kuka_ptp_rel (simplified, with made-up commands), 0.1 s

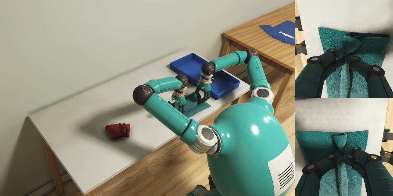R joints 120 73 -75 127 101 -87 -98, 415 -153 837, 0 -1 -100, -100 1 0, 0, tips 0 -10 145, 12 5 146, -12 5 146. L joints 140 56 -95 119 -73 74 88, 416 55 840, 0 0 -100, 100 -1 0, 0, tips 0 9 145, 12 -4 146, -12 -4 146. Torso joints 319. Base. Camera -370 977 1976, 57 -50 -65, -63 -78 5

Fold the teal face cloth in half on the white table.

R: PTP_REL {A1 -0.07, A2 0.04, A3 0.03, A4 0.61, A5 -0.09, A6 0.11, A7 0.55}
L: PTP_REL {A1 -0.06, A2 0.17, A3 -0.04, A4 0.65, A5 -0.25, A6 -0.18, A7 0.48}
L: GRIP(0.3)
